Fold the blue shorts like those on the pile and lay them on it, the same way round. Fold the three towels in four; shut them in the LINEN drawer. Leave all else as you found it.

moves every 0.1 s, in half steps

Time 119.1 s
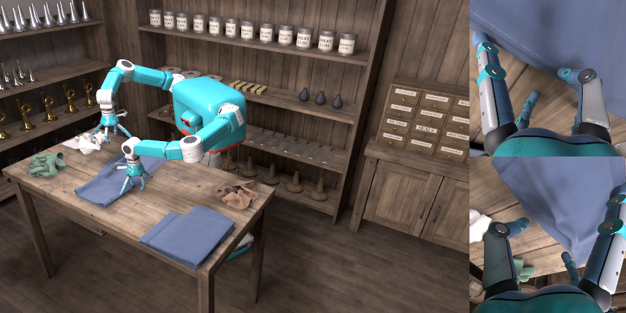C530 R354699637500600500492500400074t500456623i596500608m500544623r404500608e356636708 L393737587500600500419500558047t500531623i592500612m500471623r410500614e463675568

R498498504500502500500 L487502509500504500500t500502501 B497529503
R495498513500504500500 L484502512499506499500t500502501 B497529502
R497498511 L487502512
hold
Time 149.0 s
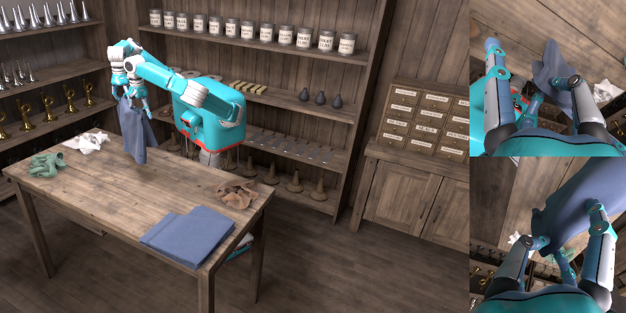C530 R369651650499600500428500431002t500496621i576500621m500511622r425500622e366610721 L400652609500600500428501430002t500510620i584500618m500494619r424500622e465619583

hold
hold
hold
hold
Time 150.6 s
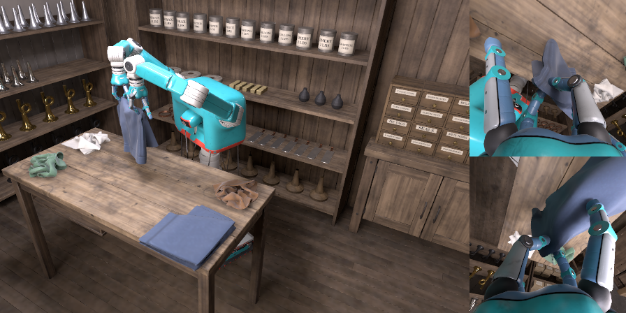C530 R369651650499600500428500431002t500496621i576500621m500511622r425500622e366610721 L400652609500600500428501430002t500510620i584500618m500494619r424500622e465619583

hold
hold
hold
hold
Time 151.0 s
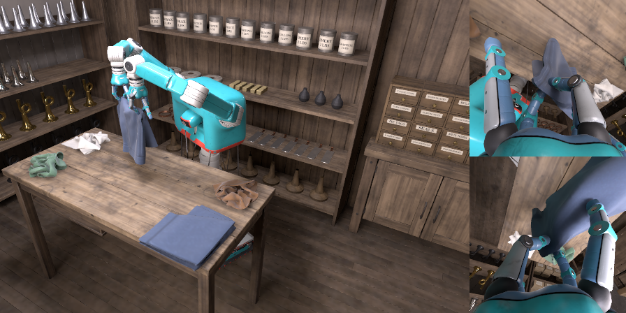C530 R369651650499600500428500431002t500496621i576500621m500511622r425500622e366610721 L400652609500600500428501430002t500510620i584500618m500494619r424500622e465619583

hold
hold
hold
hold
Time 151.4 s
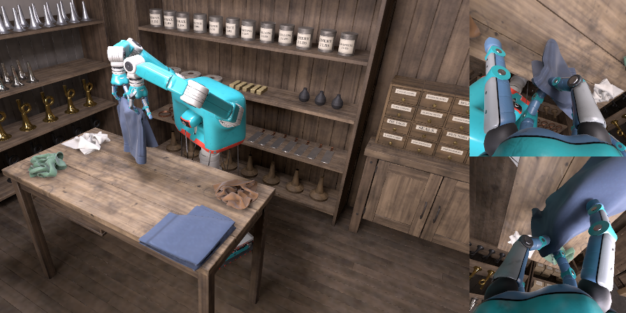C530 R369651650499600500428500431002t500496621i576500621m500511622r425500622e366610721 L400652609500600500428501430002t500510620i584500618m500494619r424500622e465619583

hold
hold
hold
hold
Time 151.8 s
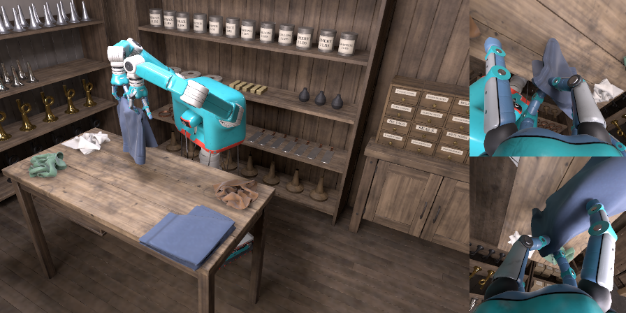C530 R369651650499600500428500431002t500496621i576500621m500511622r425500622e366610721 L400652609500600500428501430002t500510620i584500618m500494619r424500622e465619583

B500500503
B499500507
B499500513
B498500519
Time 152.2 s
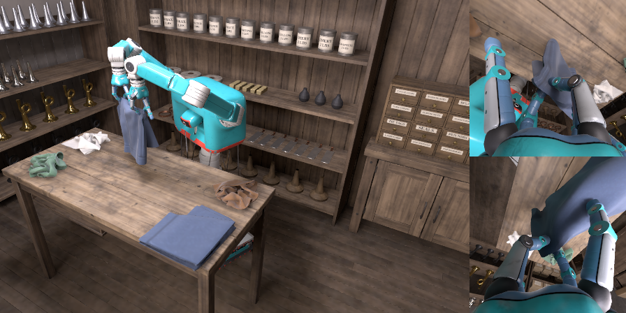C530 R370651648499600500430500429002t500496621i576500621m500511622r425500622e366610720 L402652608500600500430501429002t500510620i584500618m500494619r424500622e466619584

B497501524
R504496502 L504496502 B497502529
B497503534
B496504538
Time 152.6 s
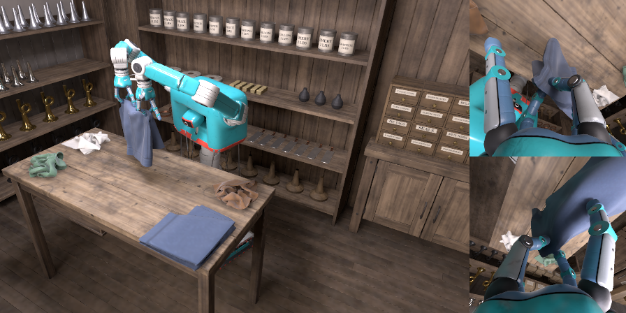C530 R375651641499600500436500423002t500496621i576500621m500511622r425500622e365610713 L410652604500600500436501423002t500510620i584500618m500494619r424500622e476619585

B495505543
R501496501 B494506548
L503496500 B494508553
B493510557
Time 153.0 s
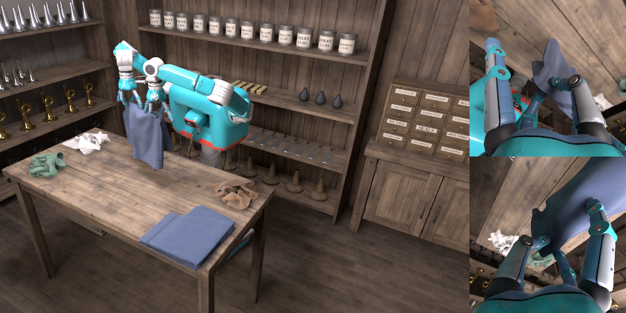C530 R384651631499600500447499415002t500496621i576500621m500511622r425500622e364610701 L424652600500600500447500415002t500510620i584500618m500494619r424500622e490619589

R501498499 L501498499 B492511562
B492513568
B491515572
B490517575
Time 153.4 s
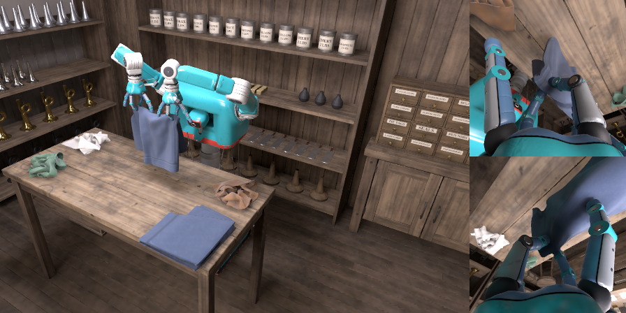C530 R397651620499600500462500408002t500496621i576500621m500511622r425500622e365610686 L441652596500600501462501408002t500510620i584500618m500494619r424500622e509619596

R499498501 B490519582
L503496500 B491522587
R503498497 B491524589
B491526593
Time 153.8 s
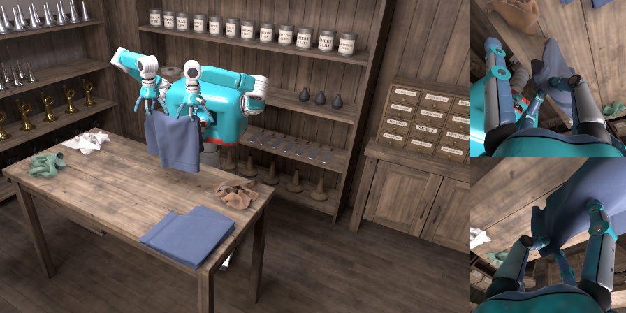C530 R415652610499600500481500402002t500496621i576500621m500511622r425500622e370610668 L464652595500600501482501402002t500510620i584500618m500494619r424500622e529620610

L500496503 B491529599
B493531605
B494533610
B495536611
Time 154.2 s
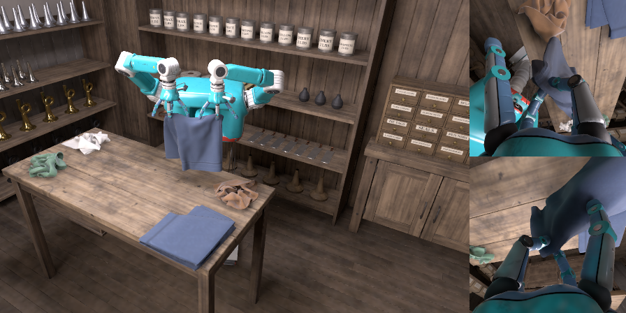C530 R439651603499600499507500400001t500496621i576500621m500512622r425500622e380610649 L490652601500600500507500400002t500510620i584500618m500495619r424500622e549620630

B497539604
R500496500 B497541600
B497545590
B496548586
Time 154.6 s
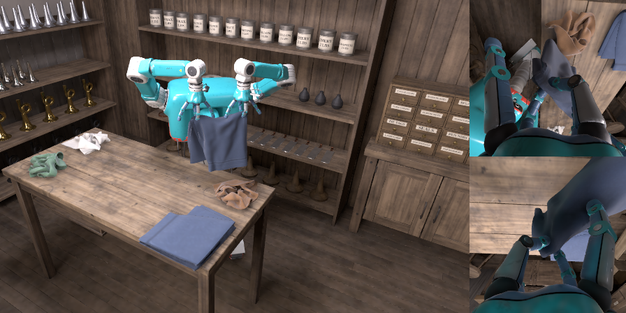C530 R467651600499600499534500406001t500497621i576500621m500512622r425500622e398610628 L516652612500600501534501406002t500510620i584500618m500495619r424500622e565620657

B495550588
B495553589
B494555593
L504496502 B495558586
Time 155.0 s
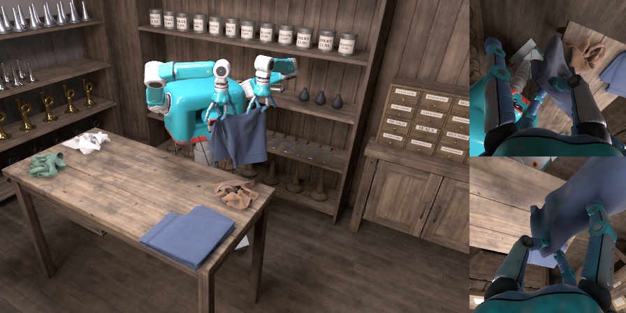C530 R494651604499600499557500418001t500497621i576500621m500512622r425500622e420610612 L538652628499600500558501418002t500510620i584500618m500495619r424500622e573620685

Lm500525479 B495562576
B495565573
B496569557
B495571553
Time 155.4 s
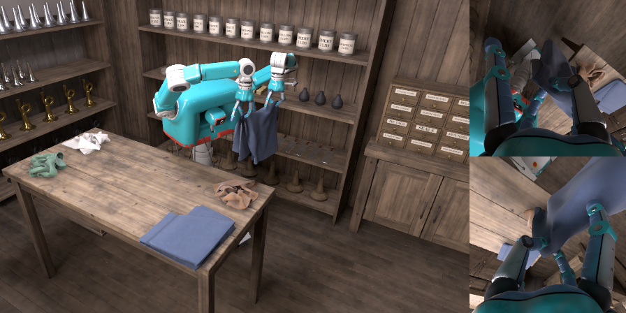C530 R518651612500600499576500435001t500497621i576500621m500512622r425500622e445610602 L555652647499600500576501435002t500510620i584500618m500495619r424500622e575620711

L496496498 B493574556
B492576559
B491577578
B492578589
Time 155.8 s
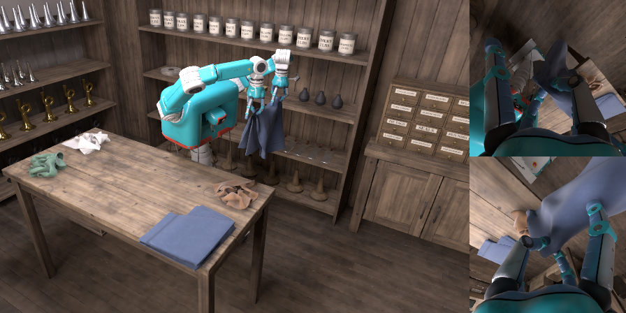C530 R533651624501600499587499451001t500497621i576500622m500512622r425500622e462610600 L562651665500600500587500452002t500510620i584500618m500495619r424500622e571620729

L511500509 B496582560
B496584536
L489492491 B495586526
B494589524
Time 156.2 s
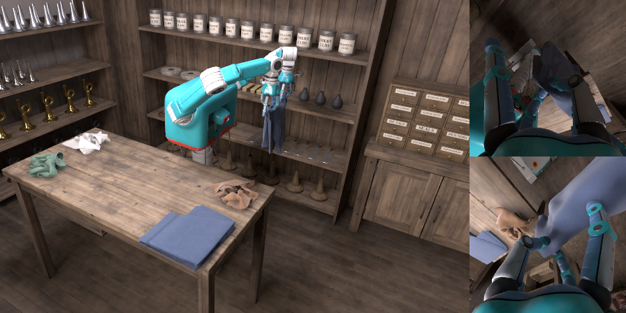C530 R545651632500600499593500463001t500497620i576500622m500512622r425500622e482610600 L569652676499600500593501463002t500510620i584500618m500495618r424500622e566620747

B492589539
B491588559
B495589562
L503500503 B498590558
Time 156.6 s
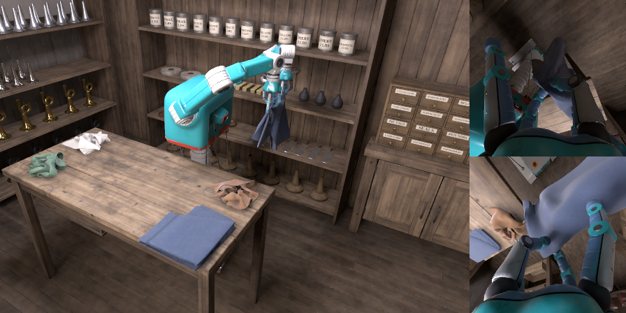C530 R551651643501600499597499475001t500497620i576500622m500512622r425500622e489610602 L569652690500600500597500475002t500510620i584500618m500495618r424500622e560620755

B502592538
R500498500 L500500500 B506594503
L490494490 B506595490
R492494497 B505596487
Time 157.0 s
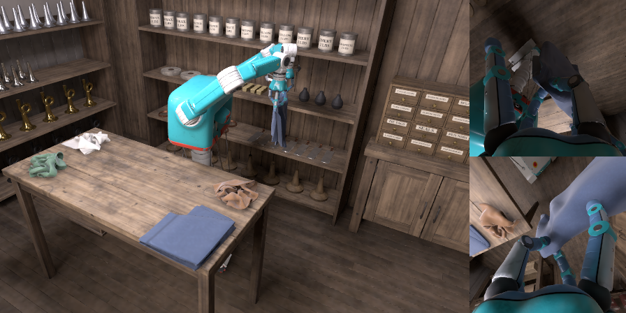C530 R555652645500600499597500478001t500497620i576500622m500512622r425500622e500610604 L571652693499600500598501478002t500510620i584500618m500495618r424500622e556620764

hold
B504593524
B512593525
R505498509 B524593497
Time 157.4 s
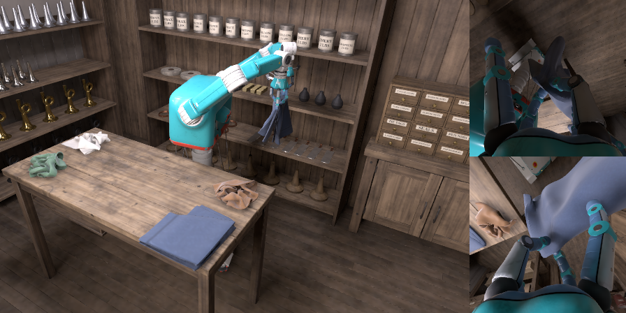C530 R560651653500600499599499484001t500497620i576500622m500512622r425500622e504610606 L574652701500600499599500485002t500510620i584500618m500495618r424500622e555619767

B532592479
R495496489 B537591477
L497494503 B542590477
R500496506500500500500 B548590477
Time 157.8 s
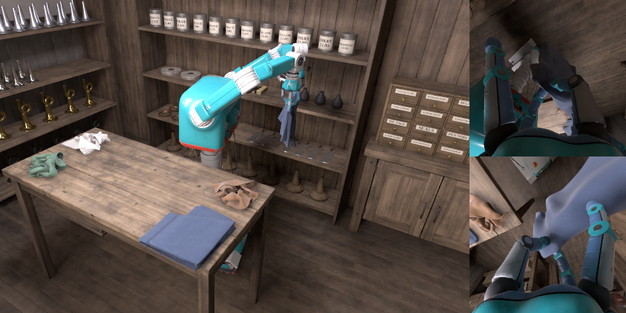C530 R574651648501600499599499484001t500497620i576500622m500512622r425500622e518610602 L588652696500600500599500485002t500510620i584500618m500495618r424500622e568620764

B554589477
B559588477
B565587477
B569585478
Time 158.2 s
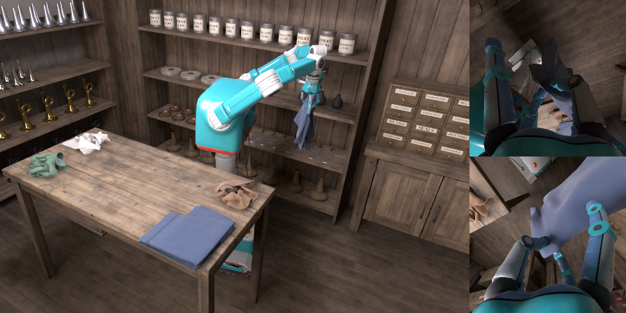C530 R598651641501600499599499484001t500497620i576500622m500512622r425500622e540610596 L612652690500600500599500485002t500510620i584500618m500495618r424500622e591620757

R500498497 B572584478
L500498500 B575583478
B577582477
B578581477
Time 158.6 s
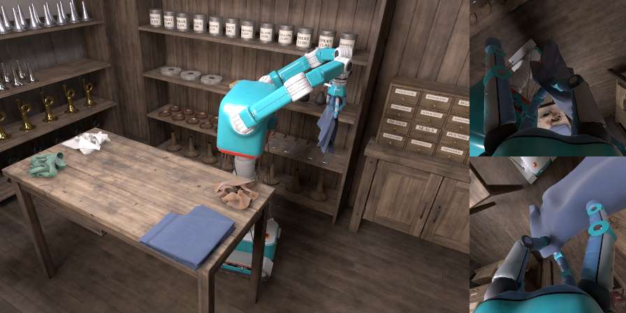C530 R627651633500600499599499484001t500497620i576500622m500512622r425500622e569610588 L641652682500600500599500485002t500510620i584500618m500495618r424500622e619620750

B578579477
B577578477
B577577478
B575576478
